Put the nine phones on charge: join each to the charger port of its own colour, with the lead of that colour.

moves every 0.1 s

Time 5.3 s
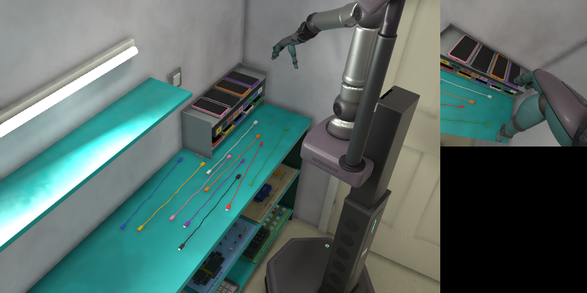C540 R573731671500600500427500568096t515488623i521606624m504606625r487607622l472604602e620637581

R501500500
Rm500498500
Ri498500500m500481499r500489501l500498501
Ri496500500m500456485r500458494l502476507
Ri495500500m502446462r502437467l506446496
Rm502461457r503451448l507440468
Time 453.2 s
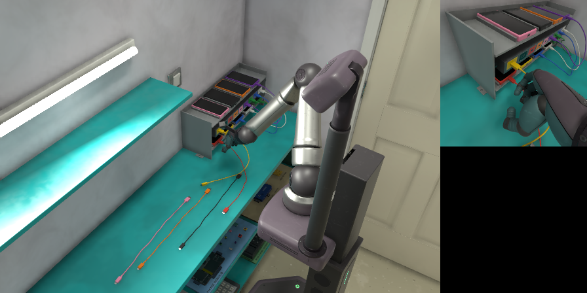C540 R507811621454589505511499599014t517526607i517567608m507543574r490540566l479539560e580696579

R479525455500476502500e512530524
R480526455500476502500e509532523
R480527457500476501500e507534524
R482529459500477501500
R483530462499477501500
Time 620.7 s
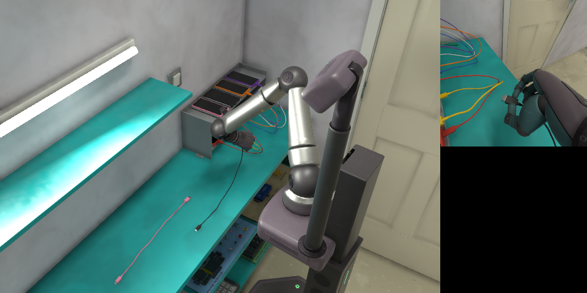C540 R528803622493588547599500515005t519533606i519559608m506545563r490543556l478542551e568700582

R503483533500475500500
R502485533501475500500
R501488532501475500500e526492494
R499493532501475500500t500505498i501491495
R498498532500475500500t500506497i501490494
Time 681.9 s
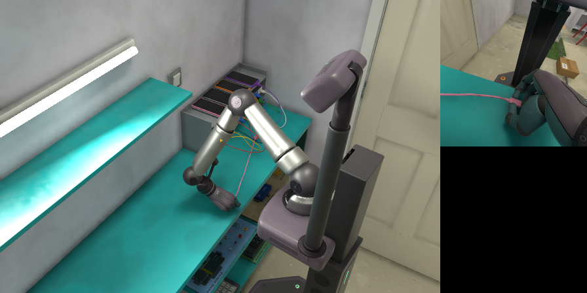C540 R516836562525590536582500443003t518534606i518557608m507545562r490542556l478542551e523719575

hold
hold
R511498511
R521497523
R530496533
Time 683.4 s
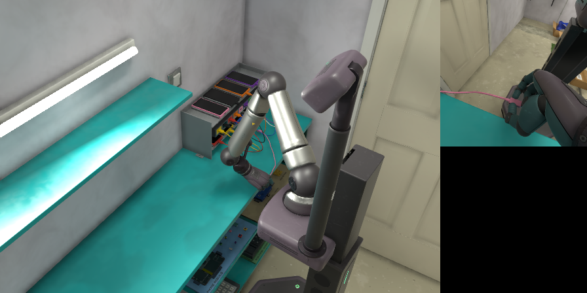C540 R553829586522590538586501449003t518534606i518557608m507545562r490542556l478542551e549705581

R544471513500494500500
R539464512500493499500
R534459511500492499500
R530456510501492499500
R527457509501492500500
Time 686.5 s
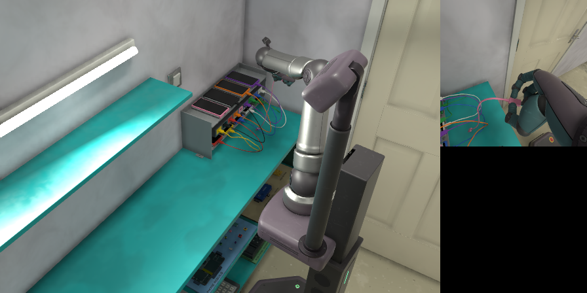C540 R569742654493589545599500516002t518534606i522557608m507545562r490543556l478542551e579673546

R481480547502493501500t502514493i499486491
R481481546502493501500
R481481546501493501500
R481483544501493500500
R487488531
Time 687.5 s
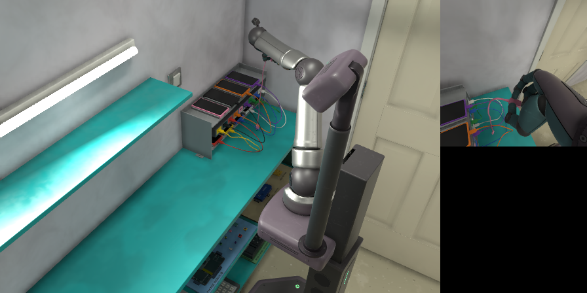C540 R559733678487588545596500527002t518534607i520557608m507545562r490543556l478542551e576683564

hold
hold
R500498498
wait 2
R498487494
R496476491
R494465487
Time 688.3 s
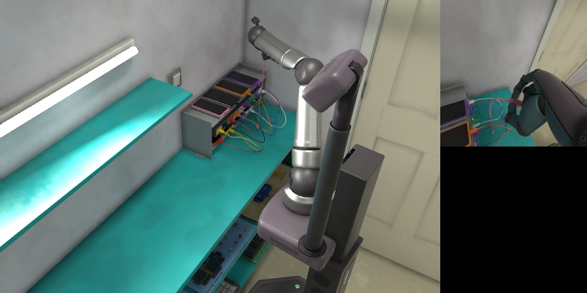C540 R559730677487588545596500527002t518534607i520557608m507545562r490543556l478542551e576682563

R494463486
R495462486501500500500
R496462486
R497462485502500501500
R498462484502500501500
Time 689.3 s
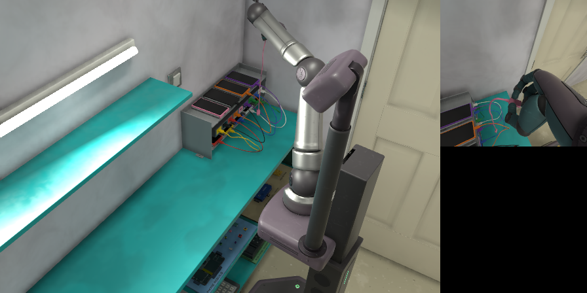C540 R555703667486587548596500527002t518534607i520557608m507545562r490543556l478542551e575677555

hold
hold
hold
hold
Rt503515492i502487491
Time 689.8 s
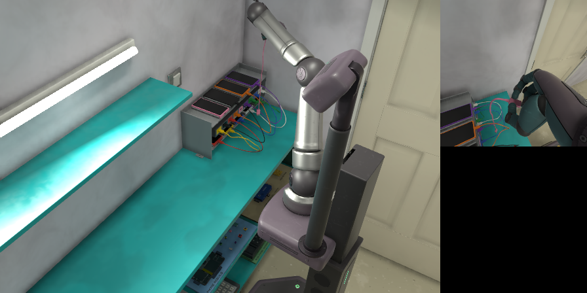C540 R555703667486587548596500527002t518534607i520557608m507545562r490543556l478542551e575677555

hold
hold
hold
hold
hold
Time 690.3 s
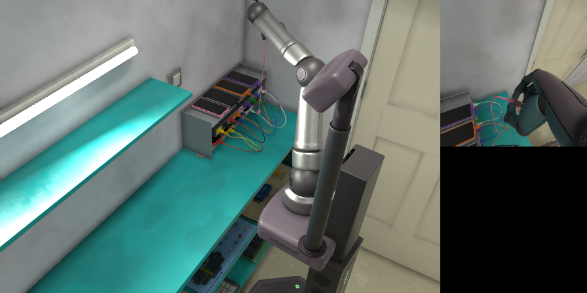C540 R555703667486587548596500527002t520534607i518557608m507545562r490543556l478542551e575677555

hold
hold
hold
hold
hold
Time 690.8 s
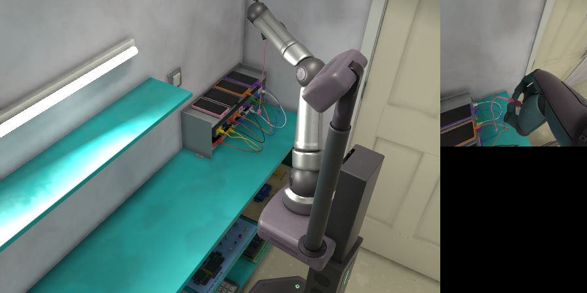C540 R555703667486587548596500527002t520534607i518557608m507545562r490543556l478542551e575677555

hold
hold
hold
hold
hold
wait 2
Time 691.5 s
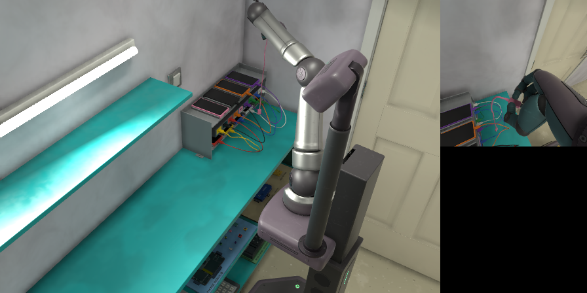C540 R555703667486587548596500527002t520534607i518557608m507545562r490543556l478542551e575677555

R515500487501501500500
R528502476501502500500
R540502466501503500500
R543503462501503500500t500515492i503487492
R542504462500503500500
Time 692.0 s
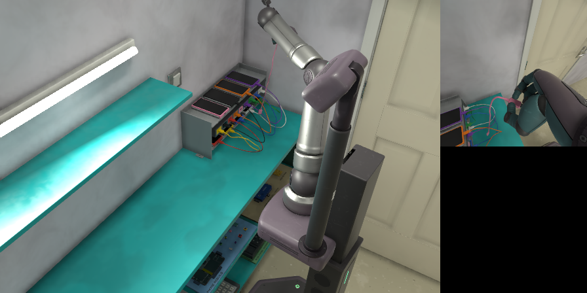C540 R567704657487586550597500525002t520534607i518557608m507545562r490543556l478542551e579672543

R539505460500503500500t499513493i502489493
R532507455500505500500t499511494i502490494
R522509450501506500500t499507496i501494496
R505512447501508500500t500508496i502493496
R490514446501509500500t500509495i502492495
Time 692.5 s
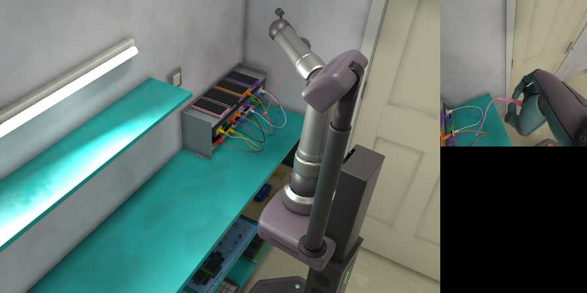C540 R576708639491585552598500517002t519534607i519557608m507545562r490543556l478542551e577668522

R477516447500510500500t501510495i502490495
R470516449500510500500t501512494i502489494
R467517450500510500500t501513493i502488493
R465517451500509500500t501514492i500486491
R464518452500509500500
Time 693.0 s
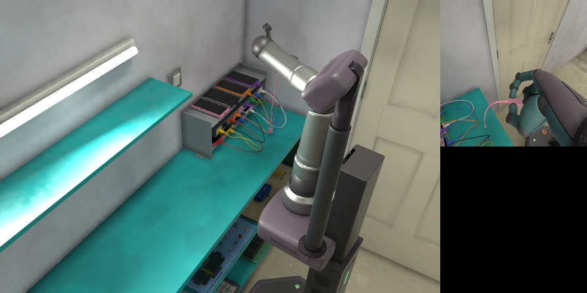C540 R564714619498585553600500504001t516534607i523556608m507545562r490543556l478542551e575668509

R464519454500509501500t504514492
R464520457500508501500
R465520459500508500500
R465521461500507500500
R465522462500507500500
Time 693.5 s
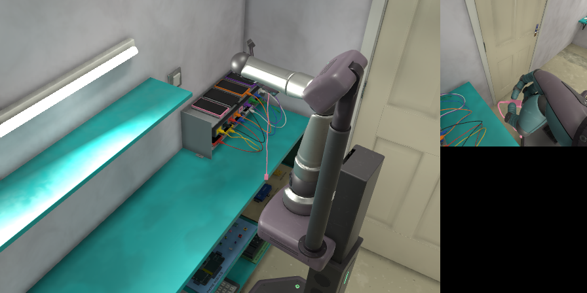C540 R549722602504584554600500493002t519534607i520556608m507545562r490543556l478542551e575668508

R465523464500506500500
R464524465500506500500
R465524465500506500500
R466525463500506500500
R466526460500505500500e494503539
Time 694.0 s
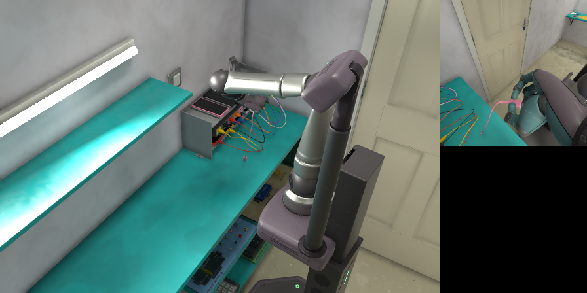C540 R535732588509584554599500484002t519534607i520556608m507545562r490543556l478542551e575668518

R466527457500505500500e490505543
R467529453500504501500e486507544
R468529451500504501500e479508543
R469530449499504501500
R469531448499504500500
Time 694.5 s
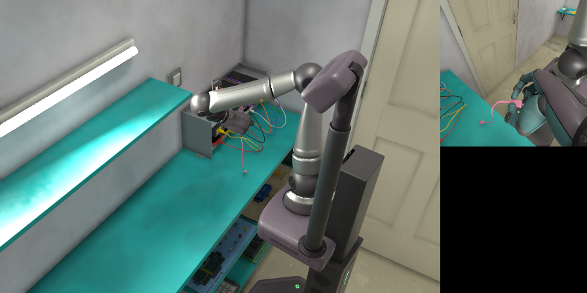C540 R521744569511584554598500479002t519534607i520556608m507545562r490543556l478542551e569670535

R470534449499504500500
R470536450499504500500
R471538452499504500500
R472541454499504501500
R473544456498505501500
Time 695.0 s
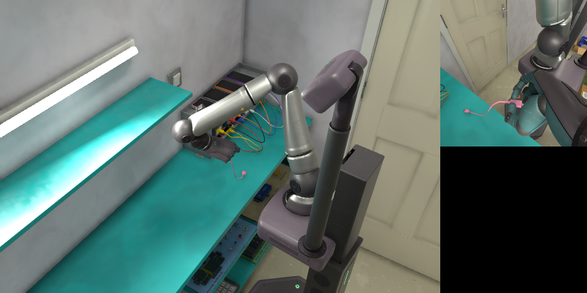C540 R508759550515584553596500473002t519534607i520556608m507545562r490543556l478542551e551678547

R474546458498506501500
R475548460497506501500
R476550462497506501500t503515492i501487491e449535509
R476552464497506502500
R477553465497506502500
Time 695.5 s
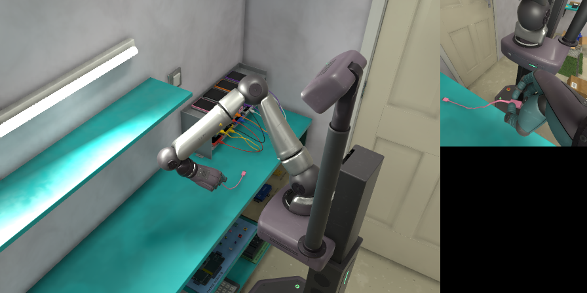C540 R498779534518586549594500465002t519534607i519556608m507545562r490543556l478542551e529691552

R477553466497506502500
R477553467497506502500
R476554468497506502500
R476555470497506502500
R477553473497505501500
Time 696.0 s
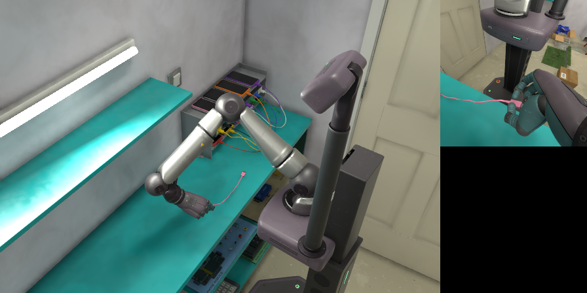C540 R487801521520587544590500457002t519534607i519556608m507545562r490543556l478542551e512707550

R478551476497505501500
R478549480497504502500
R478548482498504502500
R478548484498503502500
R479548484498503501500
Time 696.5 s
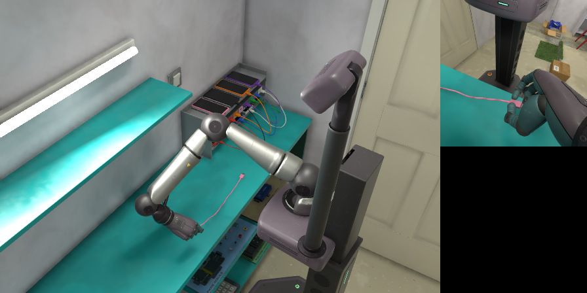C540 R478821513522589540588500452002t519534607i519556608m507545562r490543556l478542551e500724545

R480546485498503501500
R481543484t502514492i502488492
R484537484t502515491i502487492
R486531484t502511494i501491494
R489526484t502510495i501492495
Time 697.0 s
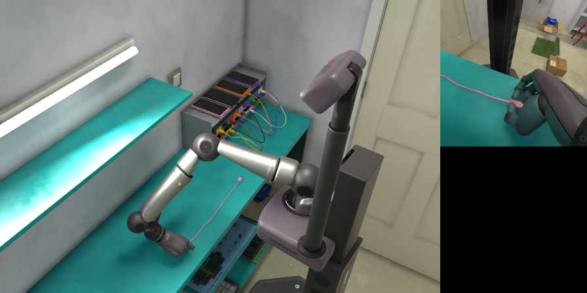C540 R470837507523590538587499450002t520534607i519556608m507545562r490543556l478542551e493740538

R490522484500500501500t501507496i501494496
R494515488i501495497
R497508493i500494497
hold
Rt498509496i501492496
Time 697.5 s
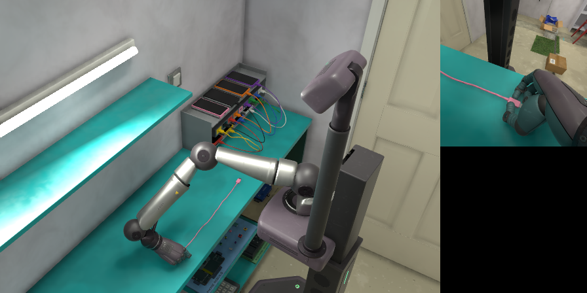C540 R468841503522590539587500450002t522534606i518557608m507545562r490543556l478542551e491746534

Rt498510495i502491495
Rt498512494i502490494
Rt499506497i501495497
Rt500499500i500499500
Rt500498500i500502500
Rt500495500i500504500
Rt498493502i498509501m500499503r500499502l500499501
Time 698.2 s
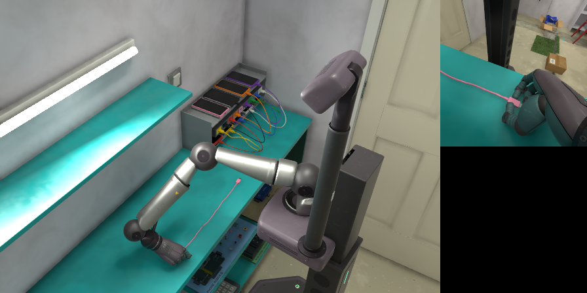C540 R468841503522590538587500450005t523531606i519558606m507545562r490543556l478542551e491746534

Rt496494501i498510501m500498507r501497503l501497503
Rt496499500i498510502m500498507r500498506l500499504
Rt496500500i499508502m500499507r500499504l501499503
R503494502t497502499i500500501m500500506r500500506l501499506
R504481503501500500500t498505498i501494499m500501502r500500503l501499503
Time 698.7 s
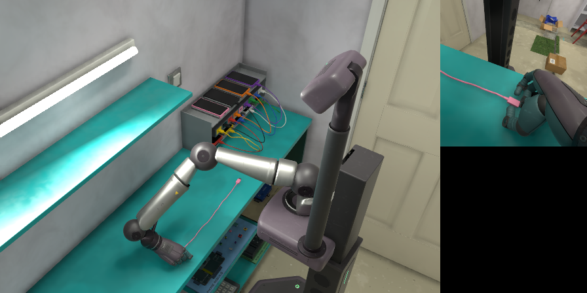C540 R468841503522590538587500450012t519528606i517567607m507543572r490540563l479539556e491746534

R509472513t499504499i501495499
R517469527502500499500t499500500i500499500m499500500r500500501l500500501
R525475543502500499500t499496501i499504501m500500501
R531482553502499498500t500495501i499505501m500500502r500500502l500500502
R533487558502499499500r500500501
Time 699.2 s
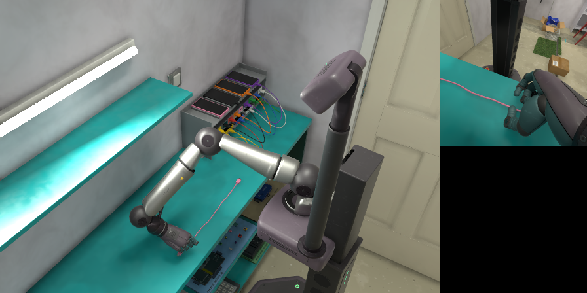C540 R474832514523589540587500450012t517528606i517566607m506544574r490540566l479539559e495734543

R535489559502499499500
R535490559502499499500
R535491559
R535493560502499499500
R535495559502499499500
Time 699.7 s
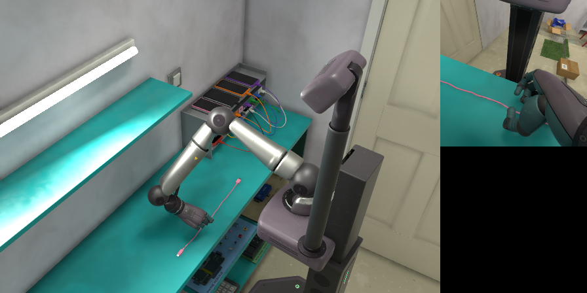C540 R488828538523587543588501452014t517526606i517567608m506544575r490540566l479539560e506724558

R534496558502499499500
R533498556502499499500
R532500554502500499500
R532502554502499499500
R531503553502499499500
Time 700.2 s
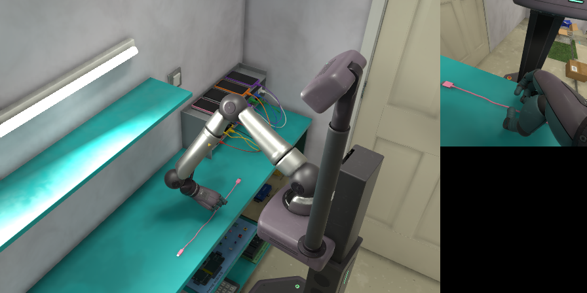C540 R501827560524586545588501453014t517526606i517567608m506544575r490540566l479539560e516718568

R532504554
R531504554502499499500
R532505554
R531505553502499499500
R531505553
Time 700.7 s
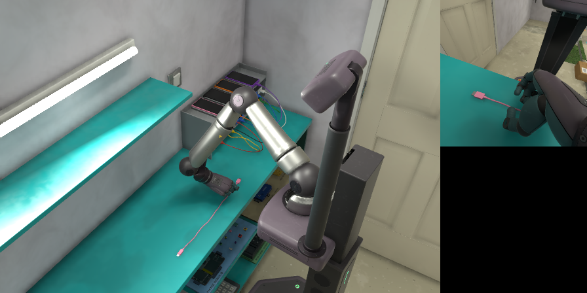C540 R514829582524585547589500454014t517526606i517568608m506544575r490540566l479539560e526716576

R526504544502499499500
R517502528
R509500512
hold
R501499500
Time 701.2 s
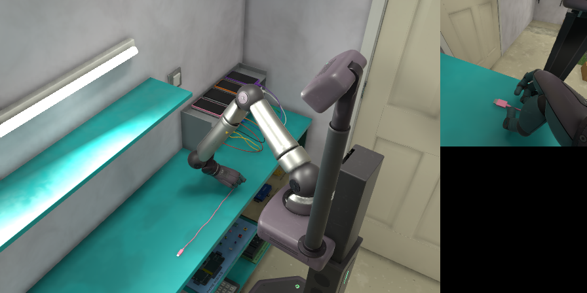C540 R520830593525584549589500455014t517526606i517568608m506544575r490540566l479539560e530716579

hold
hold
hold
R500500500
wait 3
R505506505
R510512511500501500500
R513519515
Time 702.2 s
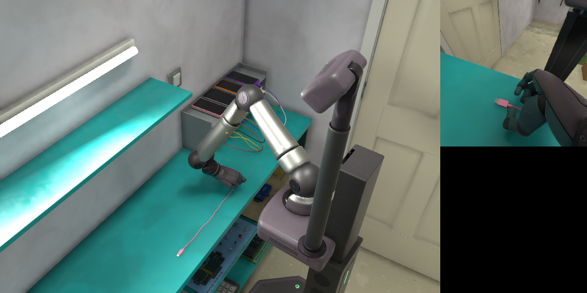C540 R521832594525584549589500454014t517526606i517568608m506544575r490540566l479539560e530717579

R513521514
R510520510500501500500
R506519506
R503517503
R502515501
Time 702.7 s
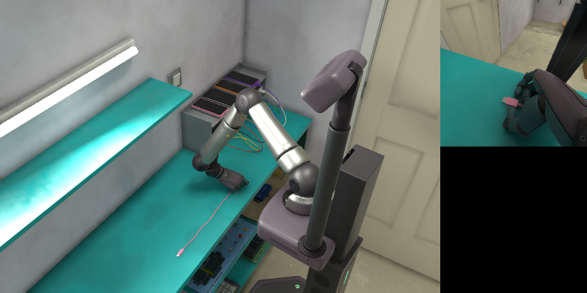C540 R525840598526584548588500453014t517526606i517568608m506544575r490540566l479539560e530723583

hold
hold
Rt499505500i500496500
hold
Ri500496501
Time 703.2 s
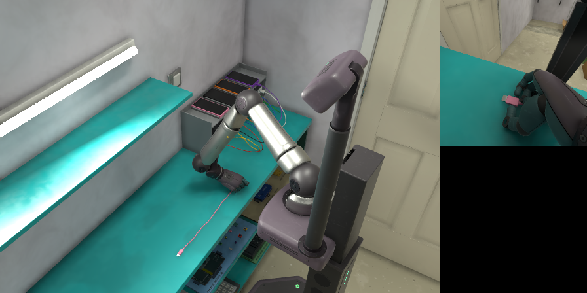C540 R525841598526584548588500453011t518529606i518565607m506544575r490540566l479539560e530724583

Ri500496501
Ri500496501
Rt499498501i500496501
Rt499497501i500496501
Ri500496501
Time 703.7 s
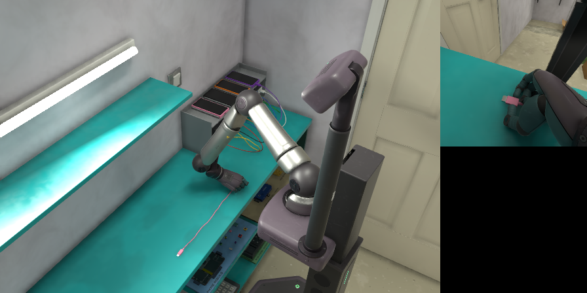C540 R525841598526584548588499453007t518530606i518561607m506544574r490540566l479539560e530725583

R500505500i500496501
Ri500496501
Rt499502499i500498499
Rt500507498i501494497m500500497r500501498l500500498
Rt500512495i502490494r500500497l501500497
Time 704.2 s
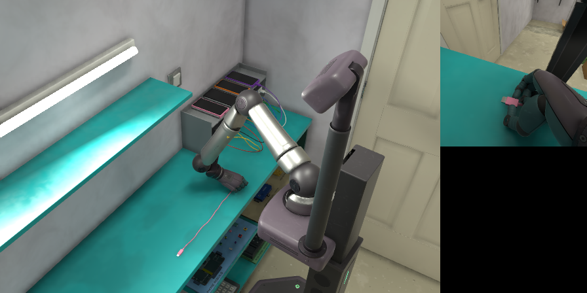C540 R525841598526584547588499453005t518531606i518558607m506544574r490540565l479539559e530725583

Rt500513495i502489494m500500497r500500497
R500502500m500500497r500500497l501501497
R501497500t500511494m500500497r500500497
R501488500m500500497r500500497l500500498
R501476500i503487493m500500497r500500497l500500498
